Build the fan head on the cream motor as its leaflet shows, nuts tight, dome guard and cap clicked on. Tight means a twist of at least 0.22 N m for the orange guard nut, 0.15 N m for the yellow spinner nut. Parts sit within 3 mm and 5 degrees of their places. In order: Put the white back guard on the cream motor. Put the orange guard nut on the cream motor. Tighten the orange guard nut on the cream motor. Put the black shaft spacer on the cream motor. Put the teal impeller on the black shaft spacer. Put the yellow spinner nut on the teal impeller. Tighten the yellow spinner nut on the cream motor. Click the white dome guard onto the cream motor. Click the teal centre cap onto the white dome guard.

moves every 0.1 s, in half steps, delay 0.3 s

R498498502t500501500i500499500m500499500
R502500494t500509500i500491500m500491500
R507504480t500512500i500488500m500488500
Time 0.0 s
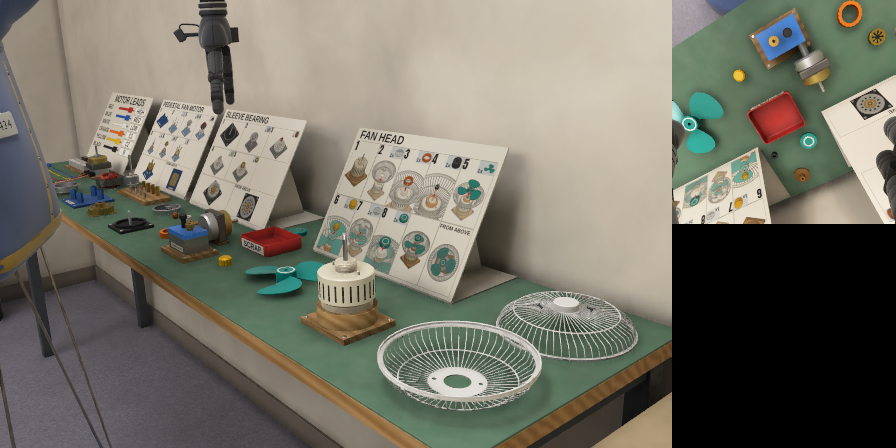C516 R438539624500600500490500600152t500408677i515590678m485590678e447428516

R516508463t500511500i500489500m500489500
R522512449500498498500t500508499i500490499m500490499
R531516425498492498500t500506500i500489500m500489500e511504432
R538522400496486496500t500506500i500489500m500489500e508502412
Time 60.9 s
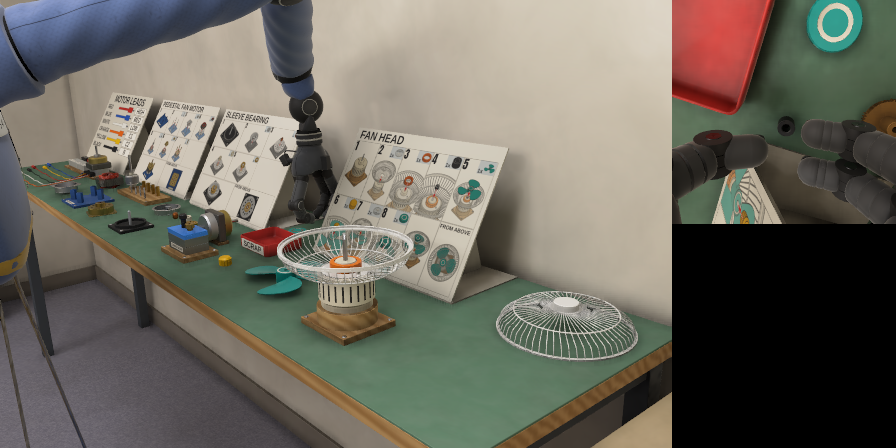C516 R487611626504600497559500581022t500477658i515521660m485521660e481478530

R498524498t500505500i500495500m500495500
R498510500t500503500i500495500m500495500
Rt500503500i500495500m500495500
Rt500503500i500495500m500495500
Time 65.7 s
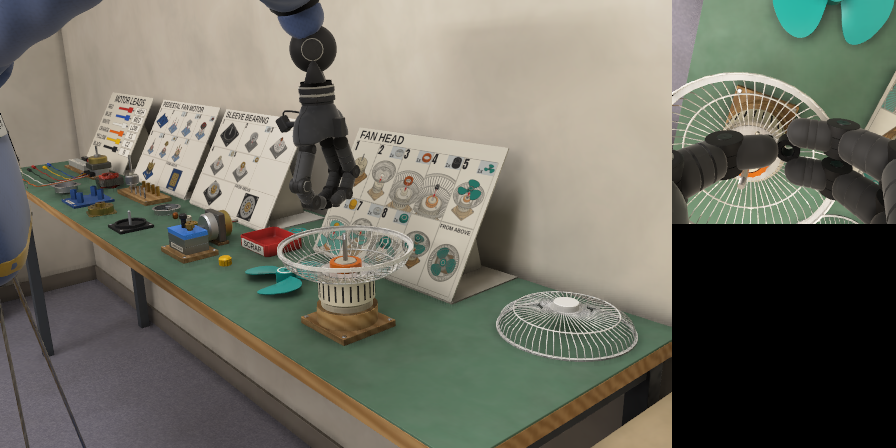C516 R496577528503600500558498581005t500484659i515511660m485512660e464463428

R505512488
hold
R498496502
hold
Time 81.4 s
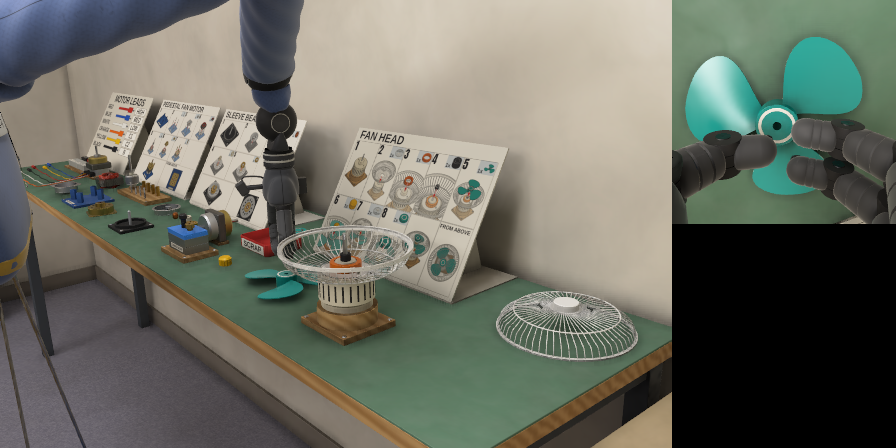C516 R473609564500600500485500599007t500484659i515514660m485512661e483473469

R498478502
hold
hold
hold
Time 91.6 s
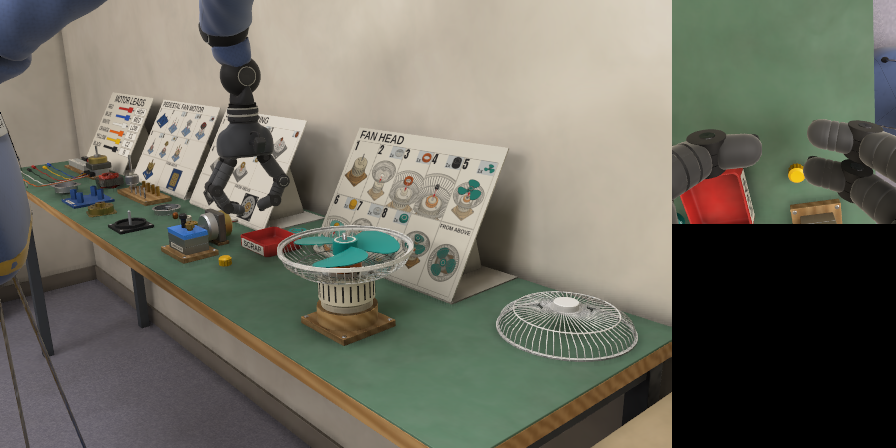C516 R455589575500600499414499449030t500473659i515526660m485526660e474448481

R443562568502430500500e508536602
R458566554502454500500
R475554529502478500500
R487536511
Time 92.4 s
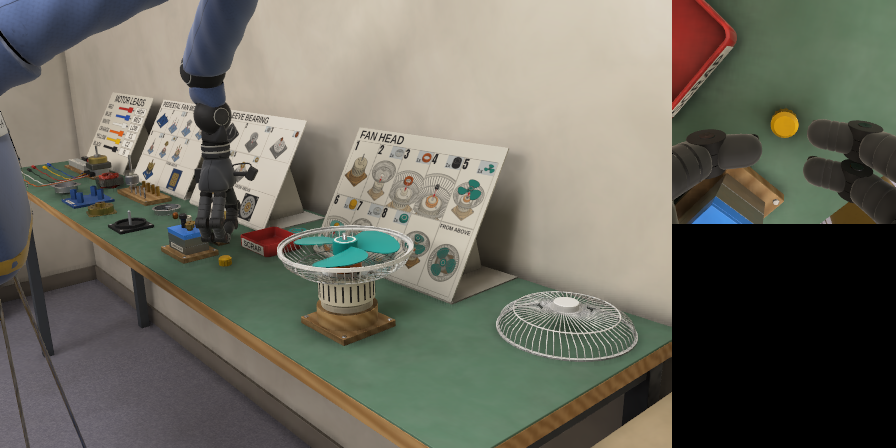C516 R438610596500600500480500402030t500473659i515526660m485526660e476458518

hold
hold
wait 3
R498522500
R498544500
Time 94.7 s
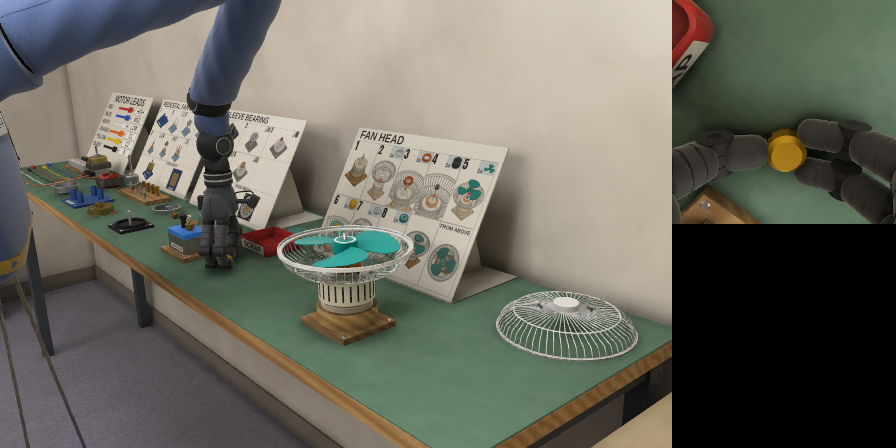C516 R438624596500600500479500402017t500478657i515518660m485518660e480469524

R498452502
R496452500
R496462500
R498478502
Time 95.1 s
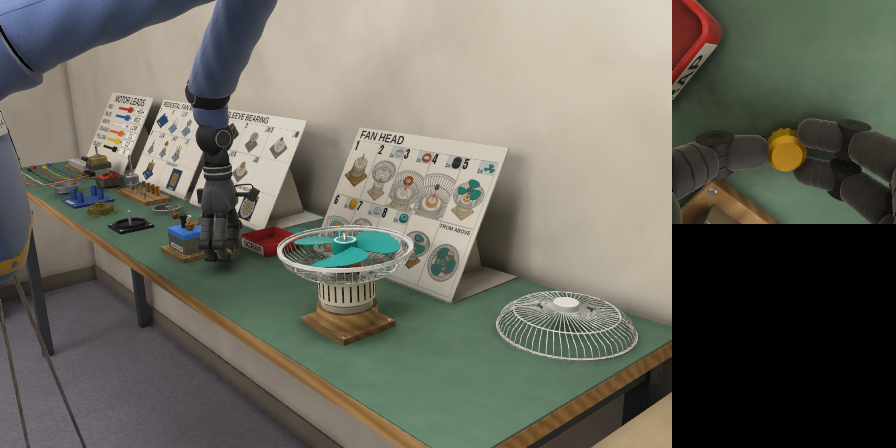C516 R438619596500600500479500402017t500479658i515518660m485518660e479466522

hold
R498498502
hold
hold
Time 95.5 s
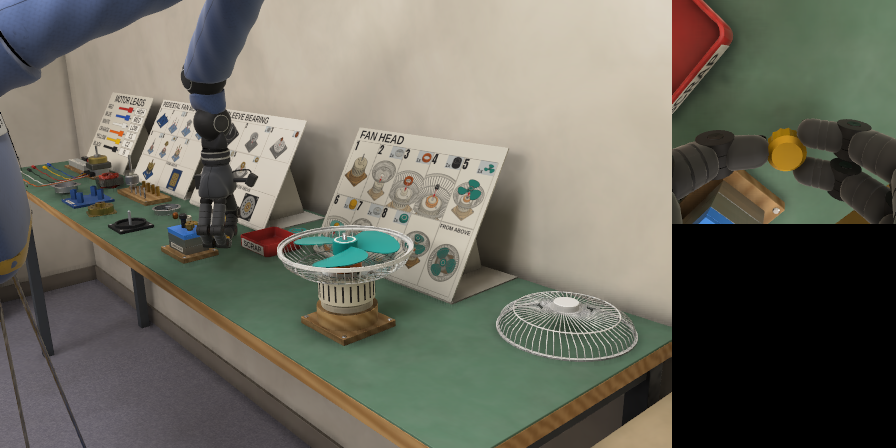C516 R437613596500600500479500402017t500479658i515518660m485518660e478461519

hold
R502478496e495482486
R506458490500498500500
R519440475500490500500
R530436455500482500500
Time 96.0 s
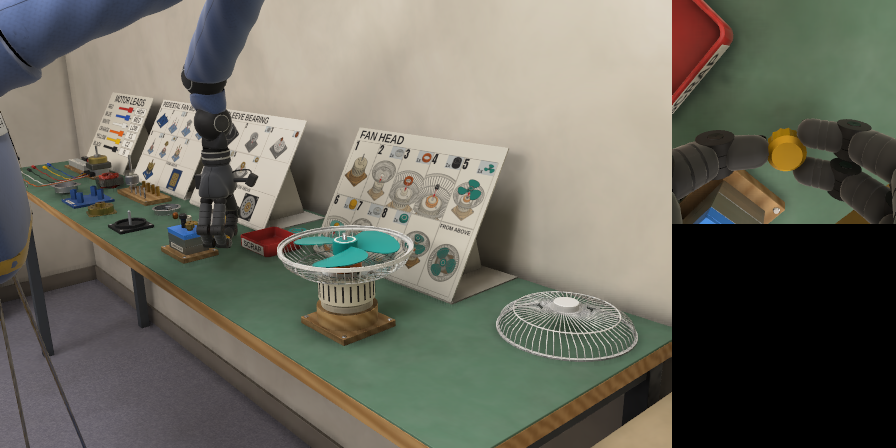C516 R437613596500600500479500402017t500479658i515518660m485518660e478461519

R547434438500476500500e486452401
R557438424498468500500e483454389
R562446419498462500500e481462387
R566452415498458500500e481472383
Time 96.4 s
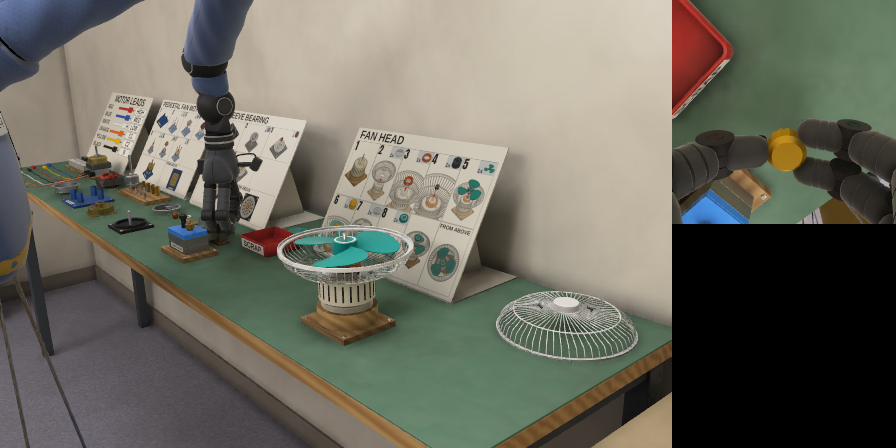C516 R441604593500600500484500401017t500479658i515518660m485518660e475452508

R568458413498456500500e479478385
R568462411498454500500e477484389
R568464411498454498500e472488395
R568468411498452498500t500504499i500494497m500495497e472492401
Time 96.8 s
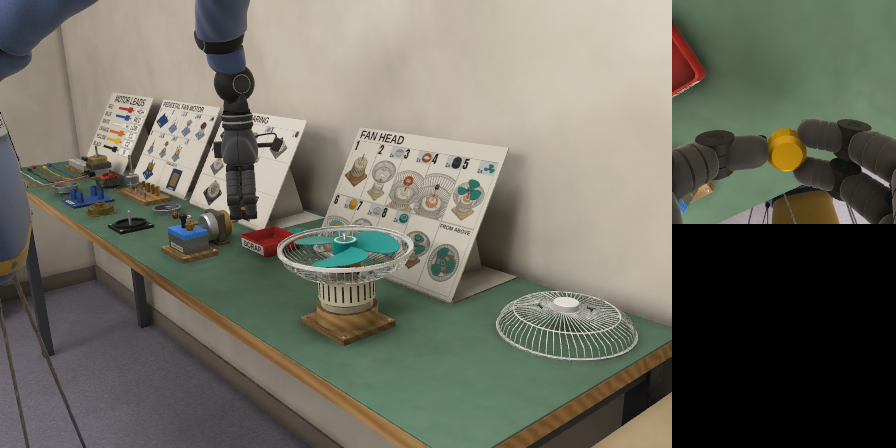C516 R455591574500600501513501401017t500479658i515518660m485518660e471444484

R568472411498452500500e470496407
R570472411498454500500e470498413
R570474409498456498500e470500417
R570478409498458498500e471504423
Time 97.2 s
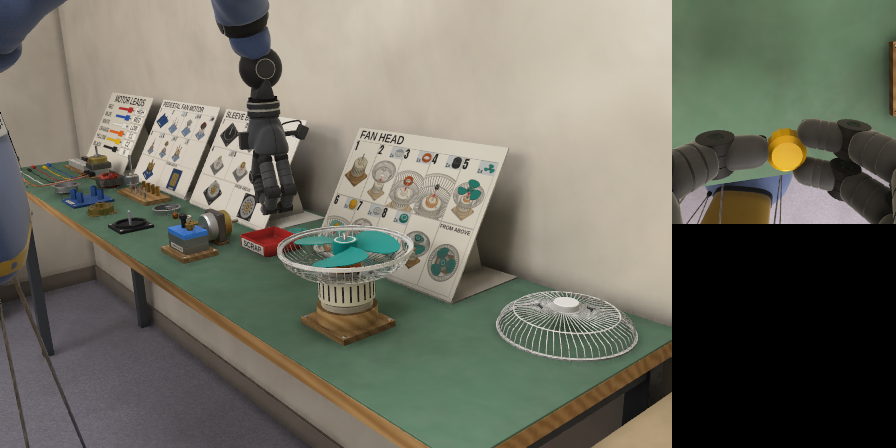C516 R470584555500600501545501411017t500478658i515518660m485518660e465441461

R570482409498462498500e484534415
R566488413498468498500e498576402
R562496419498476498500e508600406
R557504422498484500500e503578430
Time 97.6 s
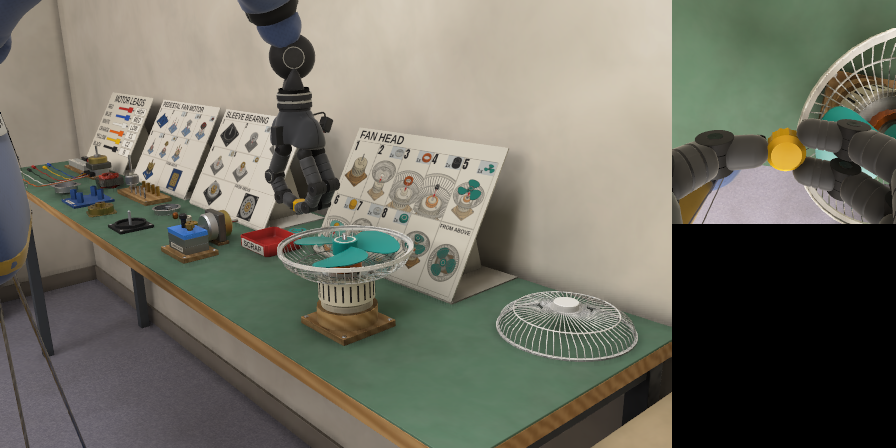C516 R483579538500600501569501427017t500478658i515518660m485518660e458440442

R540512446e502542464
R521516475496498498500e505520488
R506512492
hold
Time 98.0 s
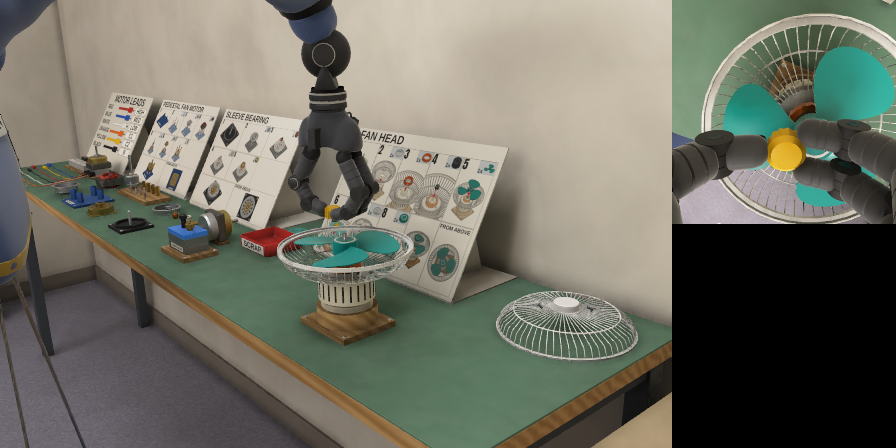C516 R500578518499600501583501445017t500478658i515518660m485518660e458456423

hold
hold
hold
hold
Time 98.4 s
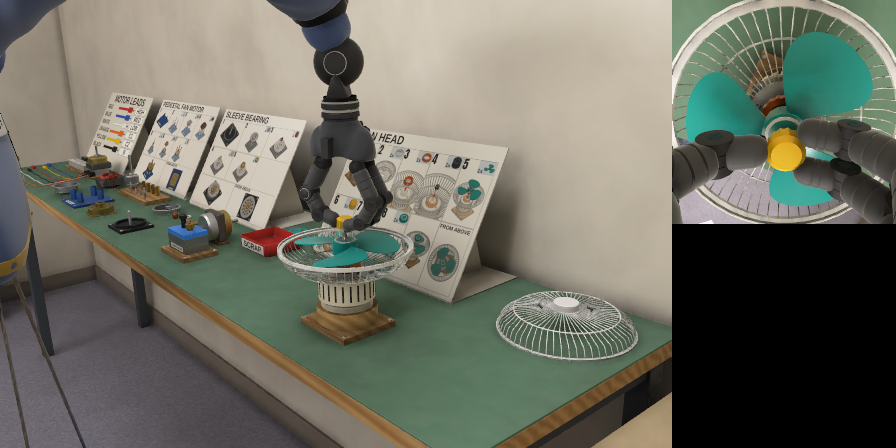C516 R503581514500600500584500446017t500478658i515518660m485518660e458459421

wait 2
R496504502
R494510500
R496516500
R498516500e508528490
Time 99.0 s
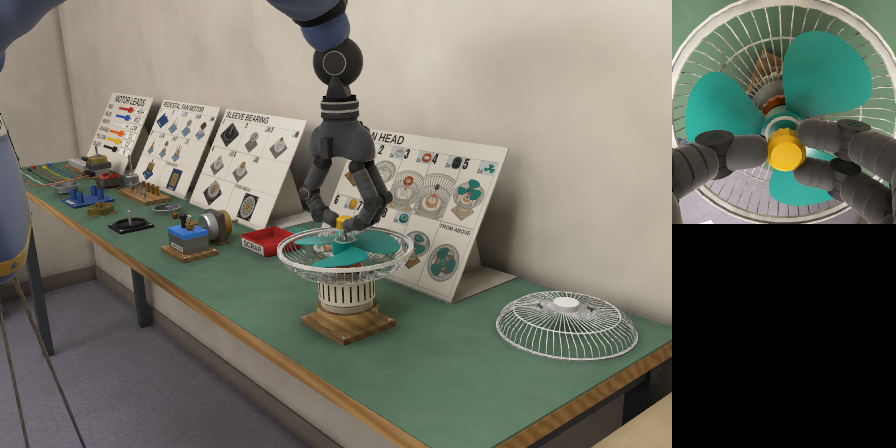C516 R503581514500600500584500445017t500478658i515518660m485518660e458459421

R498510502e508528490
Re504516494
hold
hold
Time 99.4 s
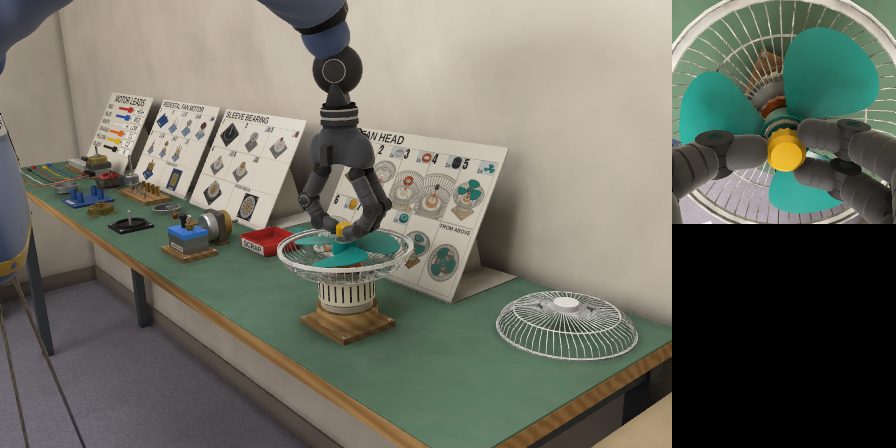C516 R502584514500600500584500445017t500478658i515518660m485518660e459461421

R498498504502540500500
R498498504502580500500e502516492
R498498504500596500500
R498496504500598500500
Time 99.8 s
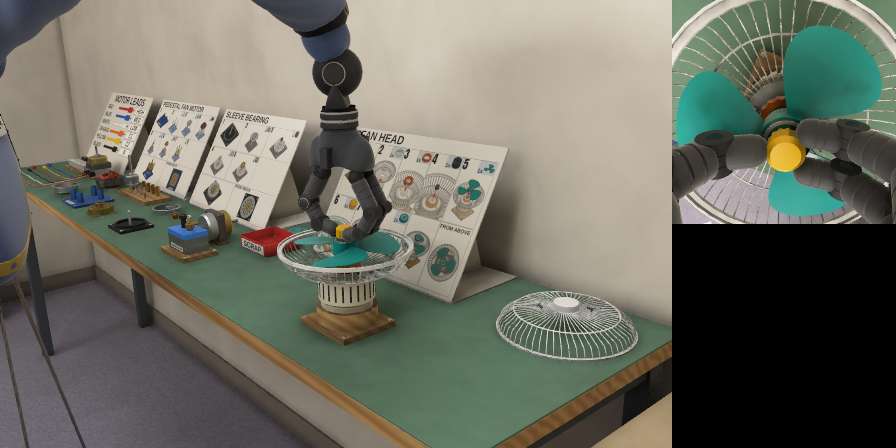C516 R502585514500600500582500443017t500478658i515518660m485518660e460463421

R498496504500598500500e504516494
R498498502500598500500t500505499i500494497m500494498
R498498502500600500500e504512498
R498496502500598500500
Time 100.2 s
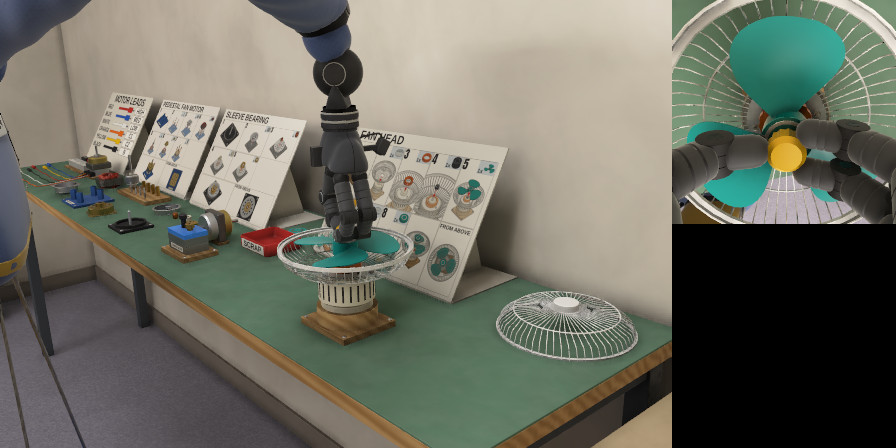C516 R502585514500600500527500404017t500478658i515518660m485517659e460466419

R498496502500598500500
R498498502500598500500e504516496
R498498502498598500500
R496496502498598500500
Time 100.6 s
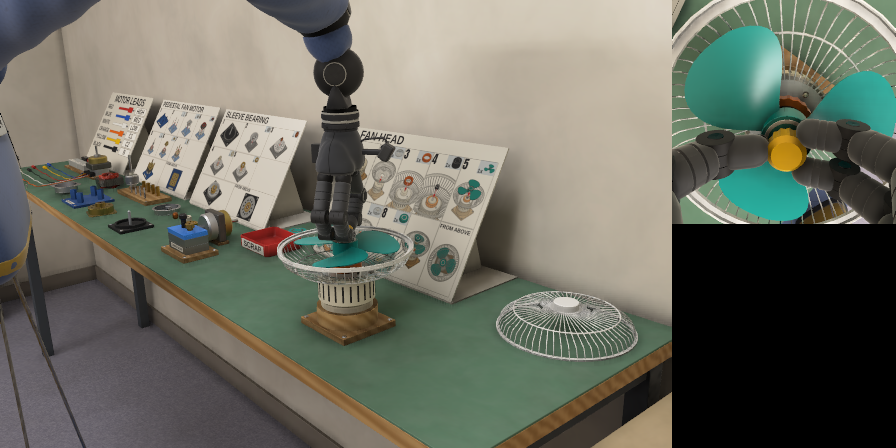C516 R503585514500600500465500407016t500478658i515518660m485517660e461468419

R496496502500600500500e502514496
R496496502500598500500
R496496502500598500500e502512496
R498496502500598500500
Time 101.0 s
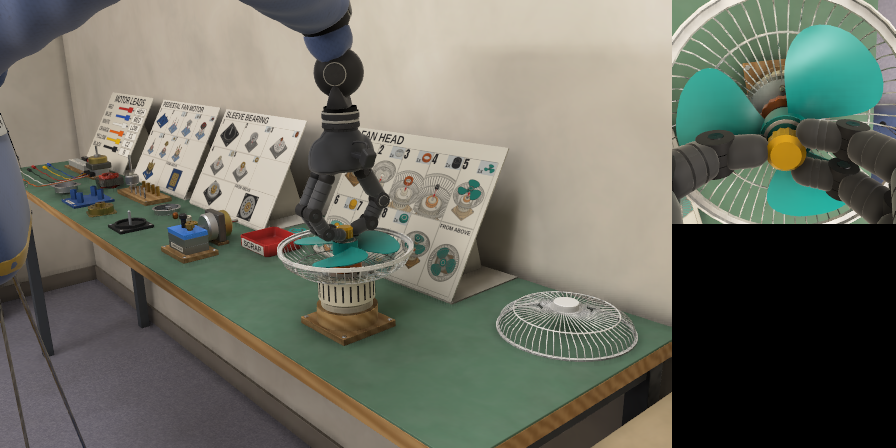C516 R503585514500600500412500453016t500478659i515518660m485517660e462471418

R496496502500598500500e504514498
R496496502500598500500
R496496502500598500500e502512498
R496496502500598500500
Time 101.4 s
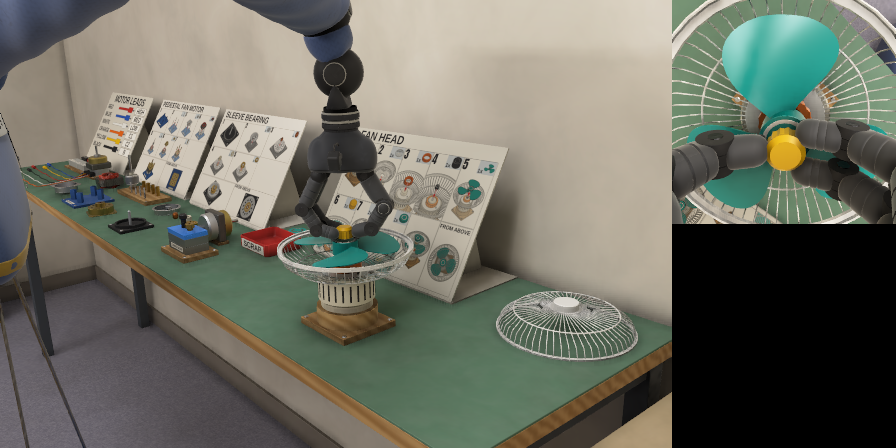C516 R503585514501600500403500523016t500478659i515517660m485516660e462473417

R496496502500598502500e502512496
R496496502500598502500
R496496502500600500500t500506497m500497498e502512496
R496496502500598500500
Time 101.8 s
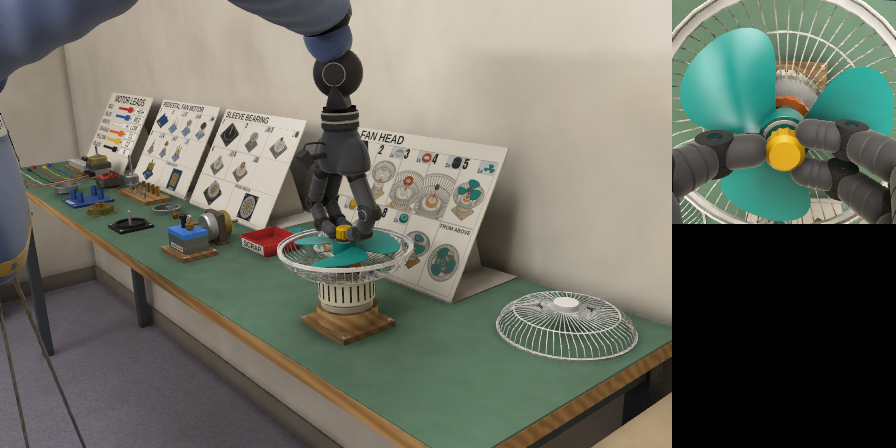C516 R503585514501600500441501581016t500478659i515517660m485516660e462475417

R496496502500598500500e500512494
R496496502500598500500
R496496504500598498500e500510494
R496496504500600500500
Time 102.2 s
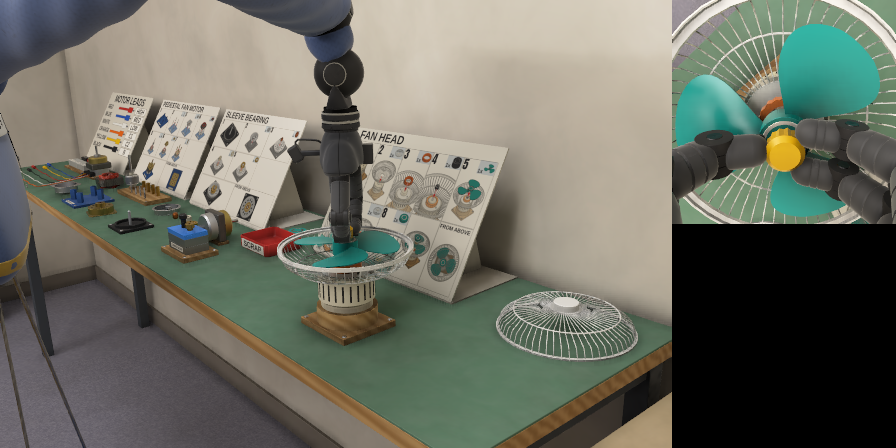C516 R503585514500600500510500600016t500478659i515517660m485516660e463476416

R496496504500598500500
R496496504500590500500t500505499i500496498m500497499e500508496
R496496504500566498500t500501500i500499500m500499500e496488500
R498496504500538498500t500499500i500501500m500501500e494478502
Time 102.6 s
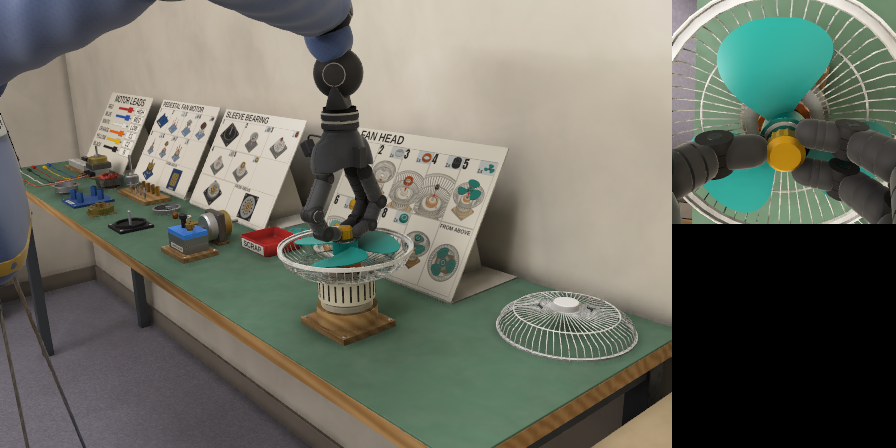C516 R502585514500600500579500562016t500478658i515517660m485517660e463478416

R498496502500518500500t500497500i500502500m500502500
Rt500496500i500503500m500503500
Rt500496500i500506500m500505500
Ri500506500m500507500
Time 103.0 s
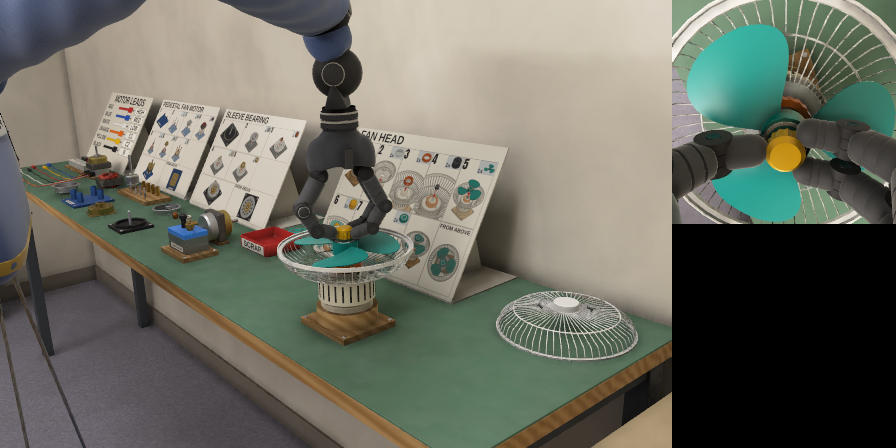C516 R502585514500600500597500524019t500476659i515518660m485518660e463476416

Rt500499500
Rt500501500m500503500
R498496502500490500500
R498496502500456500500e498496498
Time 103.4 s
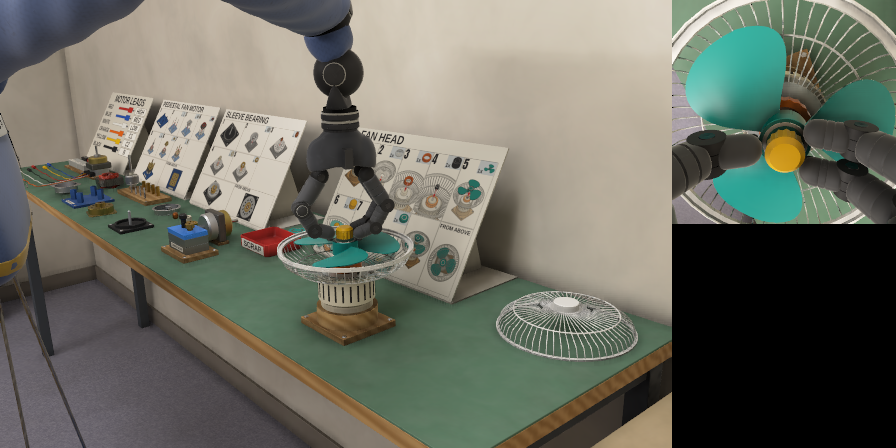C516 R502585514500600500597500523027t500473659i515523660m485522660e462476416

R498498500500422500500
R498496500500406500500e496494496
R498498500500402500500
R498496502500404500500e498492500
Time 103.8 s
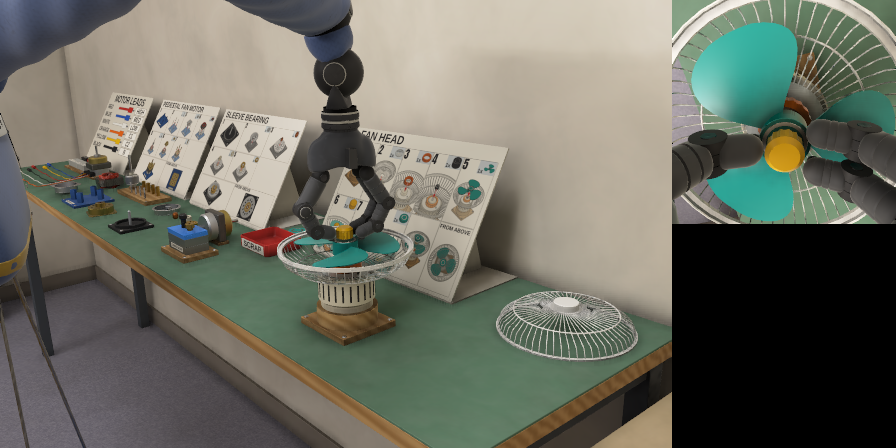C516 R502585514500600500590500543029t500474659i515525660m485525660e462475416

R498498502500402500500
R498496502500404498500e496492500
R498498502500404498500
R498496502500402500500e498492502
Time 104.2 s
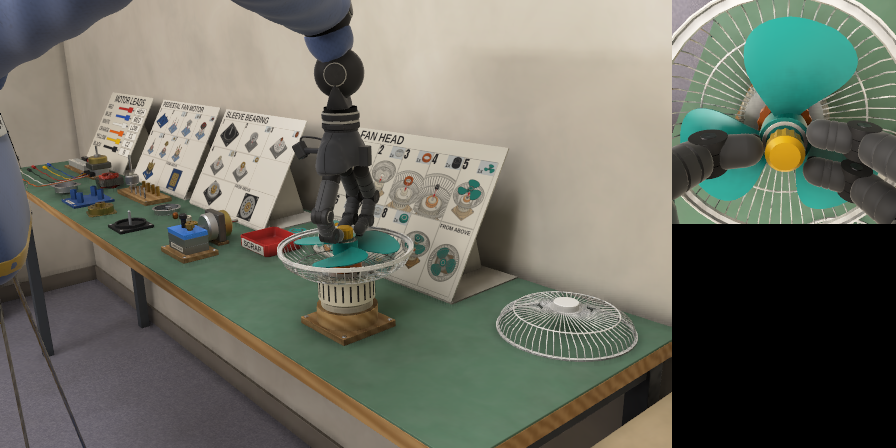C516 R503585514500600500540500592029t500474659i515525660m485525660e462473417

R498496502500402500500
R498496502500402500500e498490502
R498498500500402500500
R498496502500402498500
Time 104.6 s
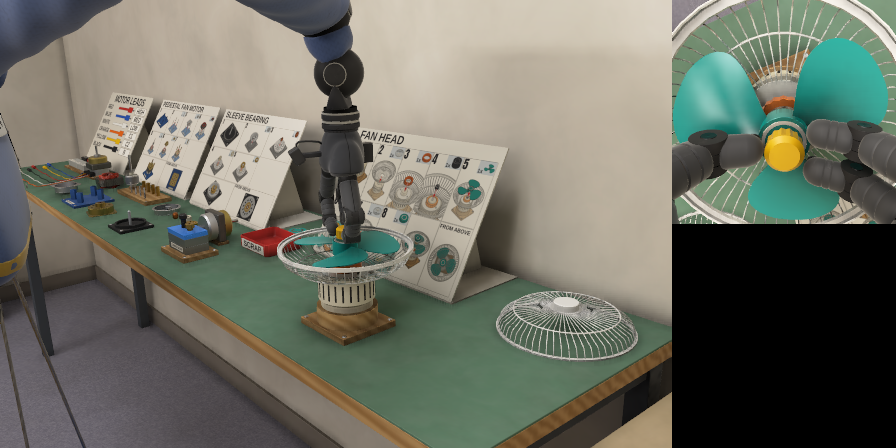C516 R503585514500600500471500596029t500474659i515525660m485525660e461471417

R498496502500402498500e498492504
R498496502500402500500
R498496502500402500500e498488504
R498498502500404498500
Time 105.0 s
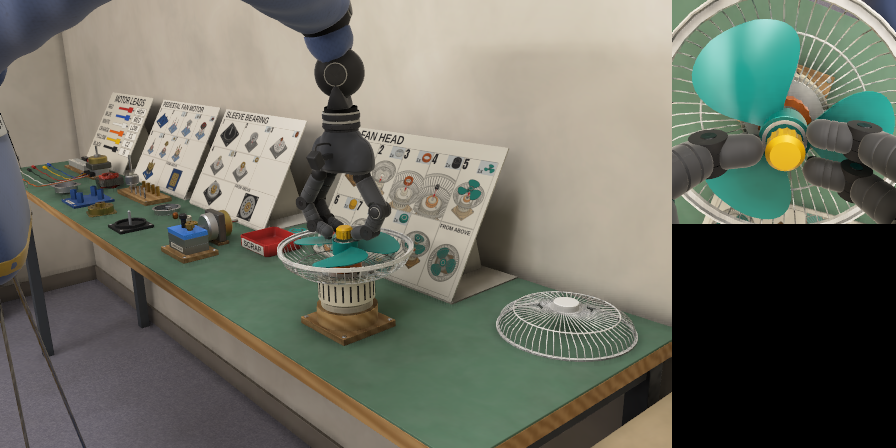C516 R503585514500600500420500560029t500474659i515525660m485525660e461469418

R496496502500404498500
R496498502500402500500e500490506
R498496502500402500500
R498496502500402498500
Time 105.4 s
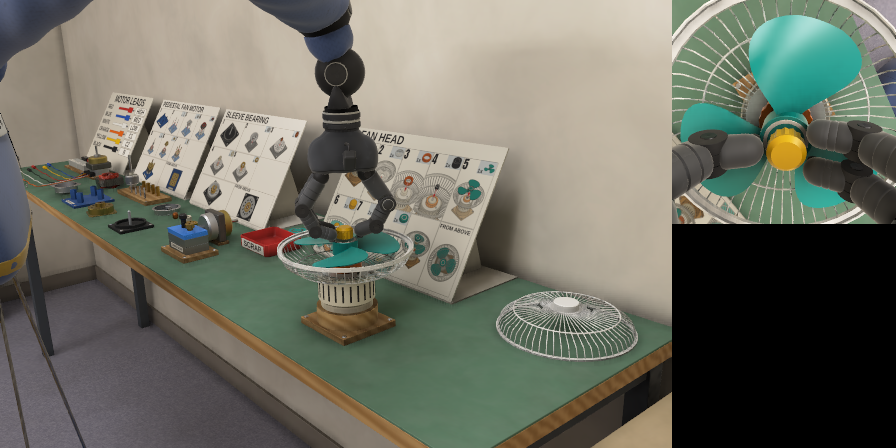C516 R503585514500600500401500485029t500474659i515525660m485525660e460466419

R496496502500402498500e496490504
R496496502500404498500
R496496504500404500500
R496498502500404500500e500490508
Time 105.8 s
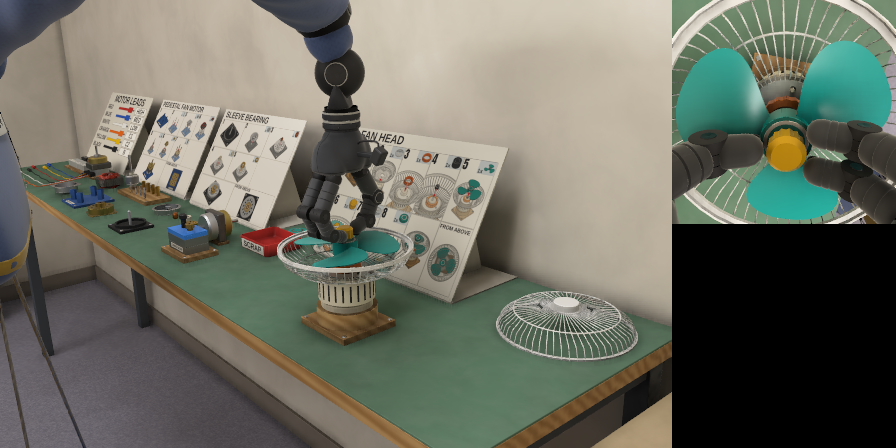C516 R503585514500600500429500429029t500474659i515525660m485525660e460464420

R498498500500402500500
R496496500500402498500
R496496500500404498500e496488504
R496496502500402500500
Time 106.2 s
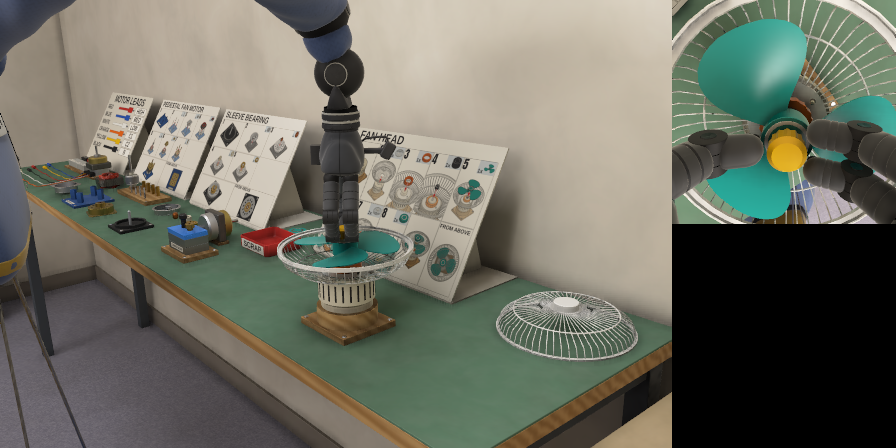C516 R503585514500600500501500400029t500474659i515525660m485525660e459461422

R498496502500410500500t500506500i500495500m500495500
R498496502500436500500e502510496
R496498500500466500500i500495500m500495500
R496498500500486500500t500498500i500495500m500495500
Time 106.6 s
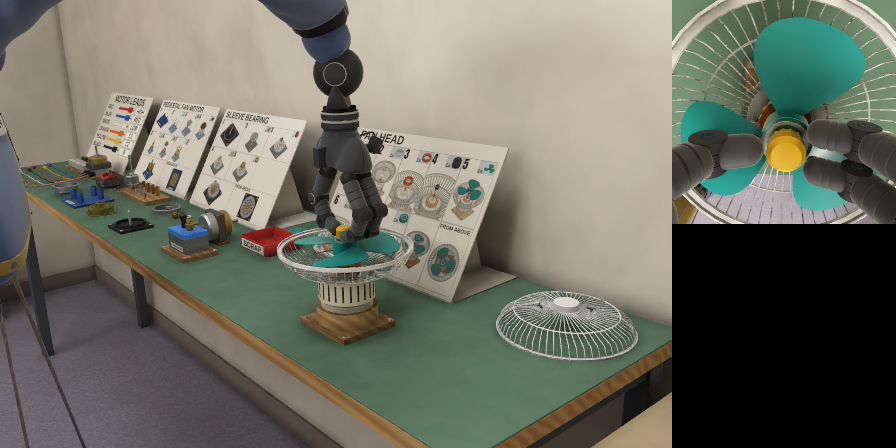C516 R502585514500600500559500419029t500474659i515525660m485525660e458457423

R498496500500496498500i500495500m500495500
Rt500498499i500499500m500500499
R498496502500504500500t500503498i500500499m500499499
R498496502500514500500t500506497i500498498m500497498
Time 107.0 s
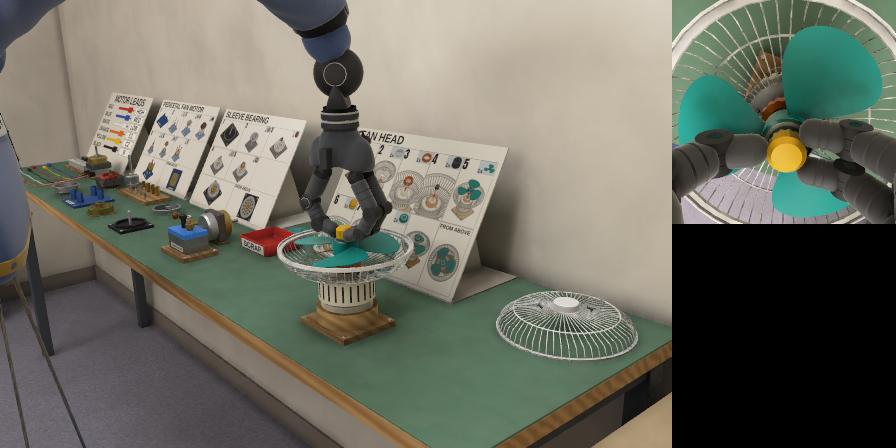C516 R502585514500600500582500443020t500477659i515519660m485520661e458458422

R498496502500530500500t500508497i500495498m500495498
R498496502500562500500i500495498
R498498502500588500500i500495498m500494497e506516496
R498498502500598500500m500493497
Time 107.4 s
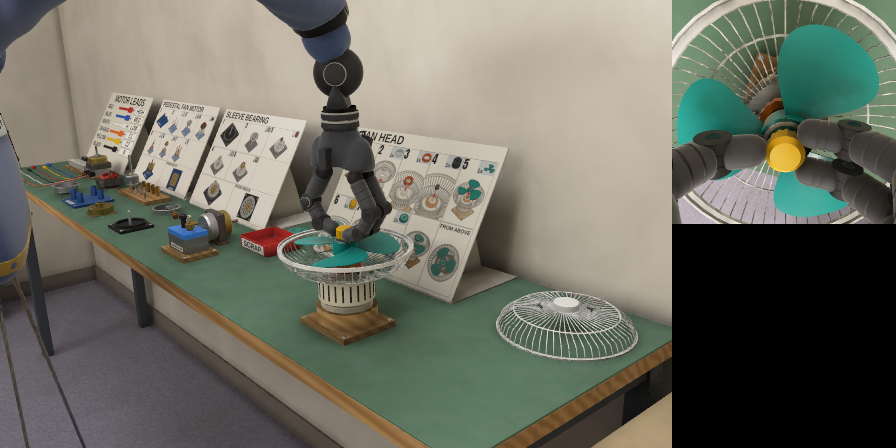C516 R502585514500600500580500439019t500477658i515518660m485519660e458458422

R498496502500600500500i500495498
R498496502500598500500e504518492
R498498502500600500500
R498498502500598500500e504516494
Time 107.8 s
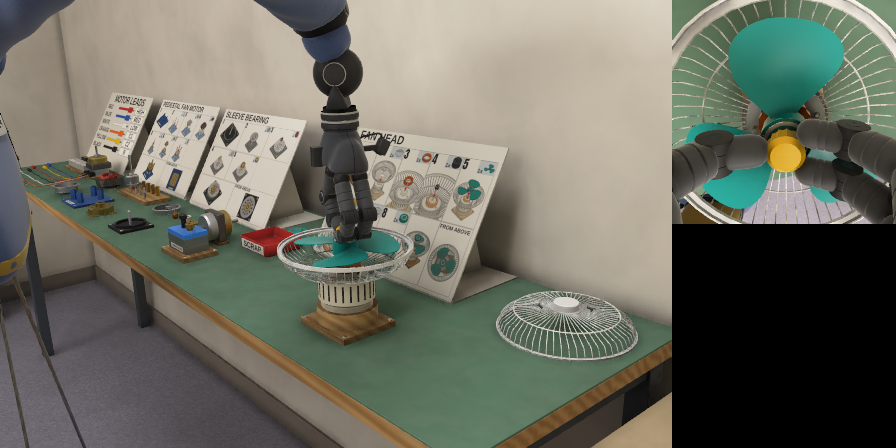C516 R503585514500600500526500404018t500478658i515518660m485519660e459461421

R498498502502598500500
R498498502502598500500e502518492
R498498502500600500500
R498498502500600500500
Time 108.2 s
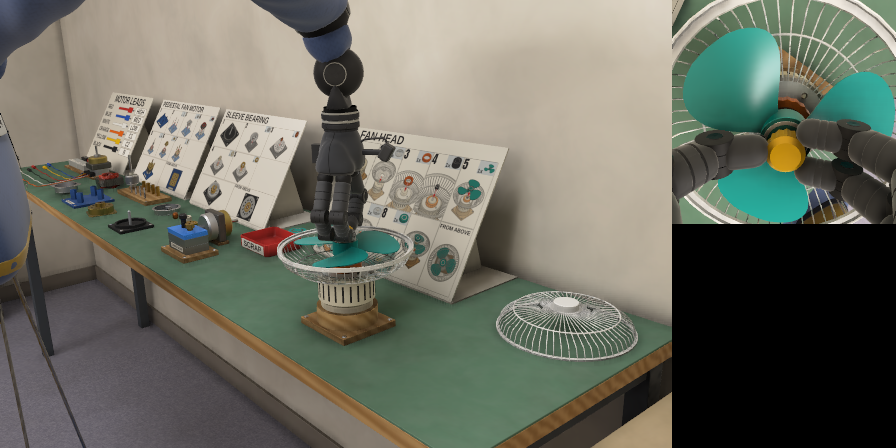C516 R503585514500600500464500407018t500478658i515518660m485519660e460464420

R498498502500600500500e502518492
R496498502500600500500
R496496502500598500500e502514494
R498496502500600500500
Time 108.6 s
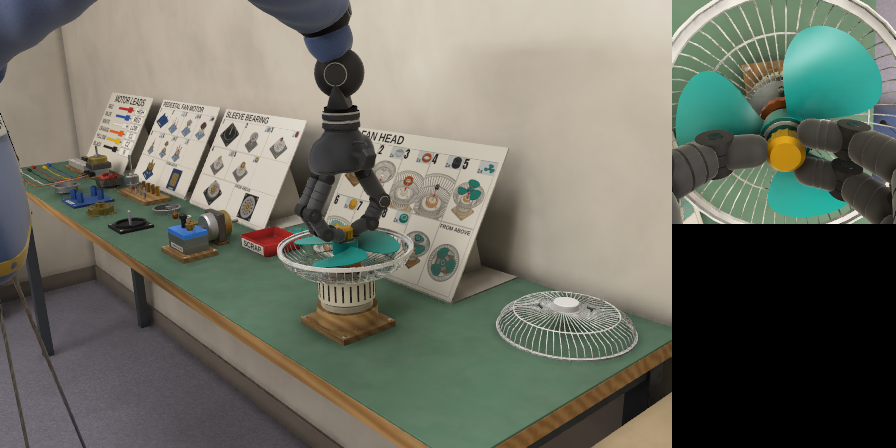C516 R503585514500600500411500454018t500478658i515518660m485519660e461467419

R498498502500600500500e502514492
R498498502500600498500
R498498502500600498500e502514496
R498498502500600500500
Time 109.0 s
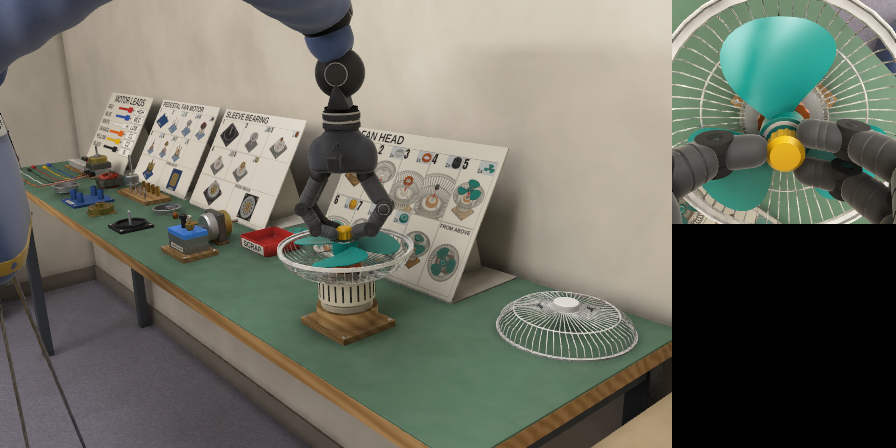C516 R503585514499600500406499533018t500478658i515518660m485518660e461469418

R496498502500598500500e502514496
R496498502500600500500
R496498502500598500500e502512496
R496498502500598500500
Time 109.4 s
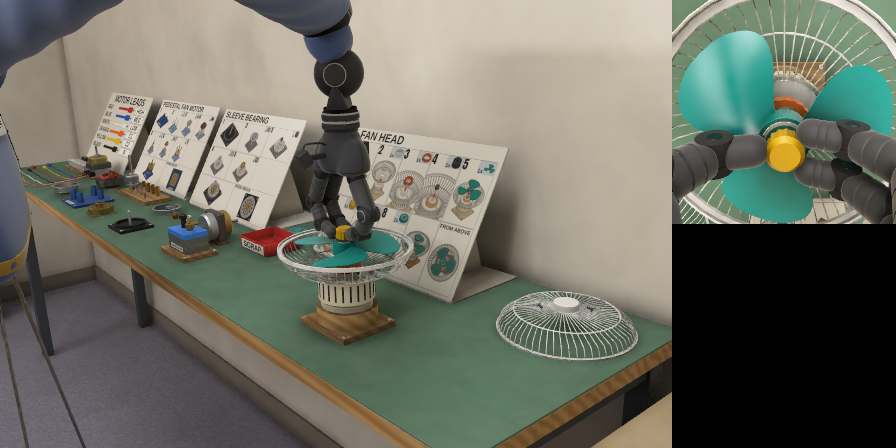C516 R503585514500600500452500588018t500478658i515518660m485518660e461472417

R496496502498600500500
R496496502500600500500e502512498
R496498502500598500500
R496498502500598500500
